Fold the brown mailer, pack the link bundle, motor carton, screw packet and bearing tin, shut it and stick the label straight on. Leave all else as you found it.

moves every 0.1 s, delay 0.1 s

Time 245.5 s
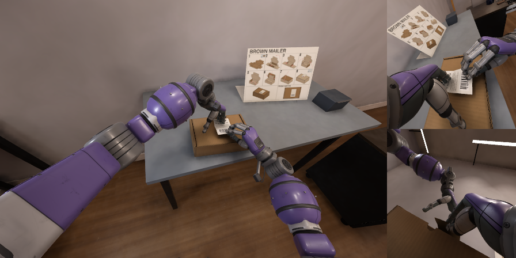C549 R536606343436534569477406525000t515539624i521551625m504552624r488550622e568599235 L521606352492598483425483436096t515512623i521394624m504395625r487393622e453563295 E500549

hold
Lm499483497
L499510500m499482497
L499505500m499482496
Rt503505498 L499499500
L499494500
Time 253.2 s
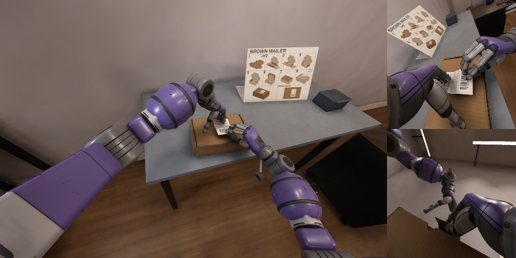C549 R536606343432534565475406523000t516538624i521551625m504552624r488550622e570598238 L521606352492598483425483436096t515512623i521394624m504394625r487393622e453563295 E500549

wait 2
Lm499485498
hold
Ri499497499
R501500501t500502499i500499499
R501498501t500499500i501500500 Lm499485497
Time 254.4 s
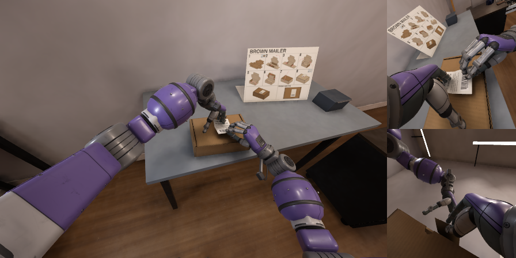C549 R536604343432534565475406523006t515533625i522554625m504555624r488553621e571598237 L521606352492598483425483436096t515512623i521394624m504393625r487393622e453563295 E500549

R502499495t501496499m500506501r500509500
R503499494
R503499493 Lm498492499
R503500491t504503499 Lm498494500
R503500489t506505499 Lm497496500
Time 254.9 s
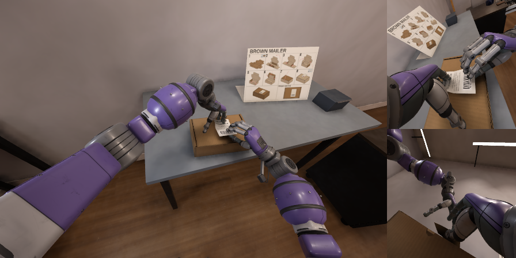C549 R536603340433534566475406523022t511525625i522562625m503562625r488562621e571598234 L521606352492598483425483436096t515512622i521394624m505387624r487393622e453563295 E500549

R504500486t506506499 Lm497500501
R504499484t505505499e507498483 Lm497505502
R502500489t502503500 Lm498508503
Lm498511503
R500501500t500501500 Lm498513504
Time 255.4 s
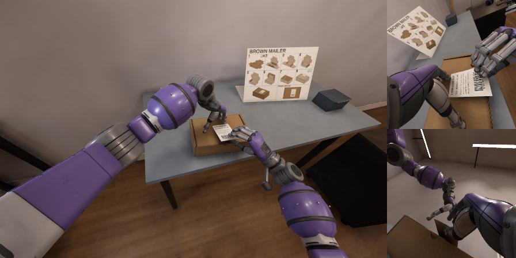C549 R537603334433534565475406523015t518531624i522562625m503562625r488562621e573598228 L521607352492598484425483436096t515512622i521394624m504381623r487393622e453563295 E500549

Rt499500500 Lm499515504
Lm499517504
Rt498499501 Lm499519504
Lm499521505
Rt498499501 Lm499522505
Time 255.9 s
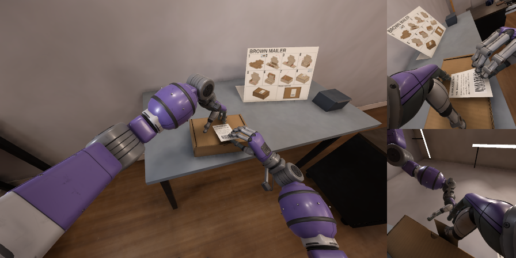C549 R537603333432534565475406523016t516531624i522562625m503562625r488562621e572598227 L522607352492598484424484437096t515512623i521394624m504385623r487393622e453563295 E500549

R499501500 Lm499521504
Rt499499500 Lm499521503
Lm500520503
hold
hold
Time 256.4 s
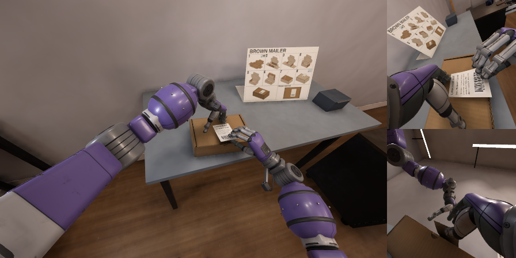C549 R537603333432534565475406523017t515530625i522562625m503562625r488562621e572598227 L522606353492598484424483437096t515512623i521394624m503398625r487393622e454563295 E500549

Lm500511502
Lm500510502
Lm500509502
Rt500500499 Lm500508502
Lm500507502
Lm500506502
Lm500505502
Lm500504502
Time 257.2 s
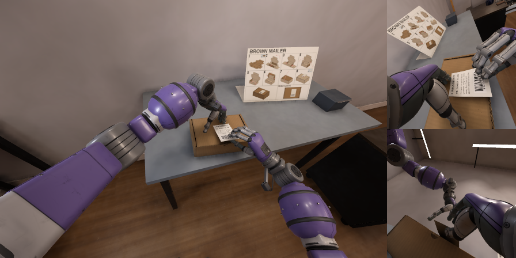C549 R537603333432534565475406523017t515530624i522562625m503562625r488562621e572598227 L522606353492598483425483436096t515512623i521394624m504398625r487393622e454563295 E500549

Lm500503502
Rt500500501
Lm500502502
Lm500501502
hold
Lm500500502
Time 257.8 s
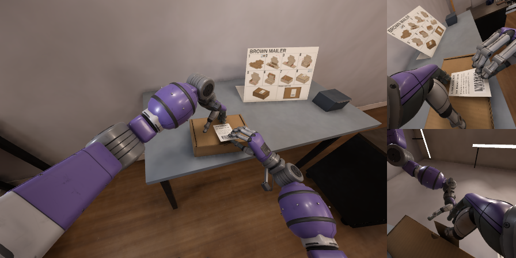C549 R537603333432534565475406523017t515530625i522562625m503562625r488562621e572598227 L521606352492598484425483436096t515512623i521394624m504397626r487393622e454563295 E500549

Lm500499502
Lm500498501
hold
Rt501500500 Lm500497500
hold
Lm500496501
Lm500496501
Rt500501499 Lm500495501
Lm500495500
Lm500494500
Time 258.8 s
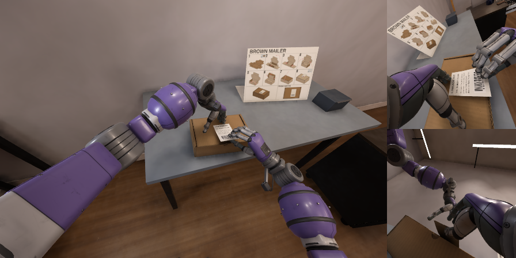C549 R537603333432534565475406523016t516530624i522562625m503562625r488562621e572598228 L521606352492598483425483436096t515512623i521394624m504396626r487393622e453563295 E500549

hold
Rt499499500 Lm500494500
L498508499m500493500
L498504499
L499500499m499493500
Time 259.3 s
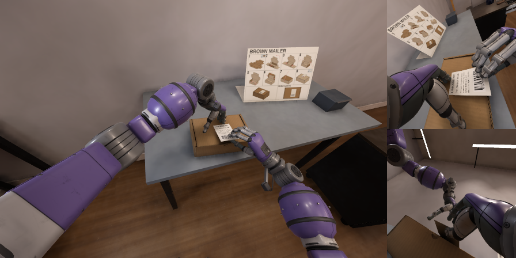C549 R537603333432534565475406523017t515530624i522562625m503562625r488562621e572598227 L521606352492598483425483436096t515512623i521394624m504395626r487393622e453563295 E500549

Rt500500501 L499497500
R500500502 L500493500
R499500504 L500489500m500499499
R497501505 L500490500m500504500
R497501505 L500496500
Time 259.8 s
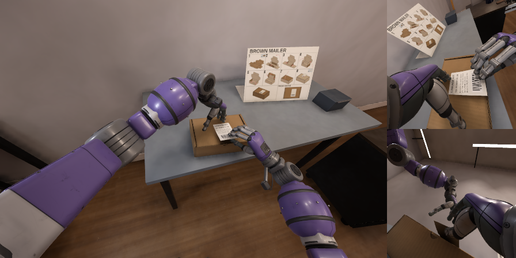C549 R537603334432534565475406523017t515530625i522562625m503562625r488562621e572598228 L520602352490598481425479437096t515512622i521394624m504389625r487393622e454561296 E500549

R497501505 Lm500503500
R498501505
R498501503
hold
hold
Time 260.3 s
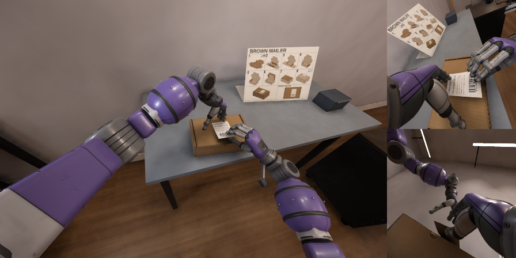C549 R535603336432534565475406523017t515530625i522562625m503562625r488562621e571598230 L520602352490597480425479437096t515512623i521394624m504393625r487393622e454560296 E500549

R500500500
hold
hold
Rt500499499
R501500499
hold
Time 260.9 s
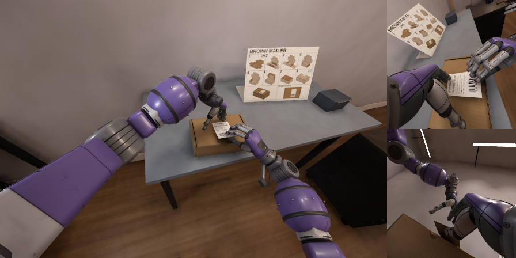C549 R535603336432534565475406523017t515530624i522562625m503562625r488562621e571598230 L520602352490597480425479437096t515512623i521394624m504393625r487393622e454560296 E500549

hold
hold
hold
Rt500501501
hold
R499500501
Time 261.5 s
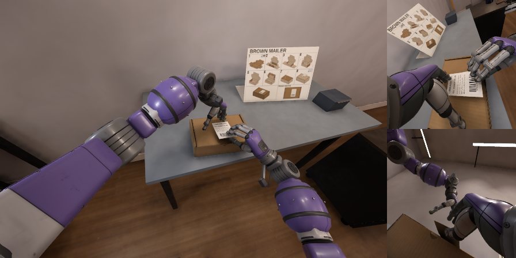C549 R536603336432534565475406523018t515529624i522562625m503562625r488562621e571598230 L520602352490597480425479437096t515512623i521394624m504393625r487393622e454560296 E500549

R499500504t501501500
R499501507500501500500
R499501508
R499500508
R499500507499501500500
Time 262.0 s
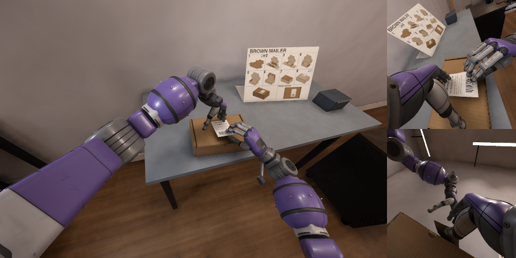C549 R535603339433534566476406524016t516530625i522562625m503562625r488562621e571598232 L520602352490597480425479437096t515512623i521394624m504393625r487393622e454560296 E500549

R499500506 L500501500
R499500504 L499505499e496500500
Rt499500500 L498509498
Rt499499500 L499509499
L500507499
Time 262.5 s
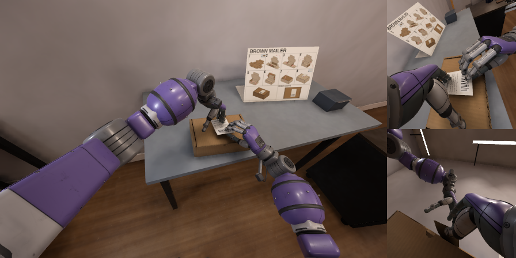C549 R535603341433534566476406525016t515530625i522562625m503562625r488562621e570598234 L520604351489597480425479437096t515512623i521394624m504393625r487393622e453561296 E500549

L500507499
L500507500
L500509500
L499511499
Lm500498501
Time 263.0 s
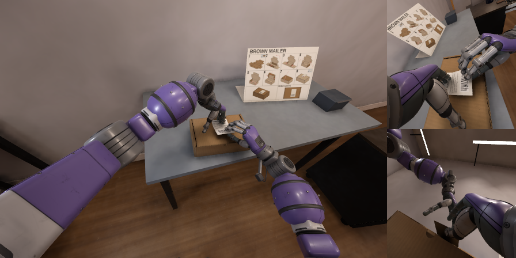C549 R535603341433534566476406524018t514529625i522562625m503562625r488562621e570598235 L521606352491598482425481436096t515512623i521394624m504396625r487393622e453562296 E500549

Lm501497501
hold
Rt501501499 Lm501496501
Lm500495502
hold
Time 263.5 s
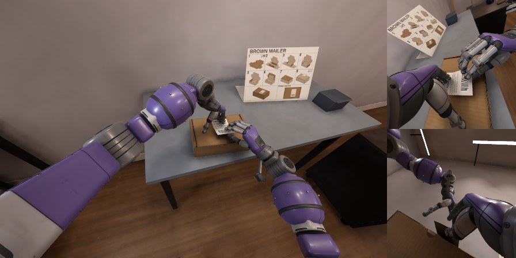C549 R535603341433534566476406525018t514529624i522562625m503562625r488562621e570598235 L521606352492598483425483436096t515512623i521394624m504396624r487393622e452563295 E500549

Rt501501500 Lm500494501
Rt500502501
Lm500493500
R501501501
R501501499 Lm500492500
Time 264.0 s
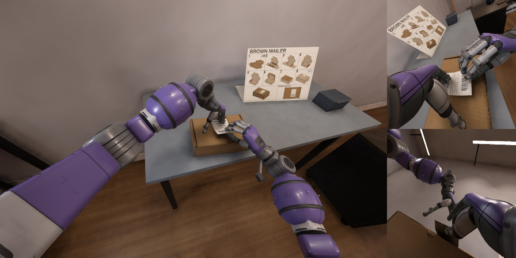C549 R535603341433534566476406524015t515532625i522562625m503562625r488562621e570598235 L521606352492598483425483436096t515512623i521394624m504396626r487393622e452563295 E500549

R501501498
R501500498 Lm500491500
R501500498
R501501498 Lm501491500
R501501498 Lm501490499
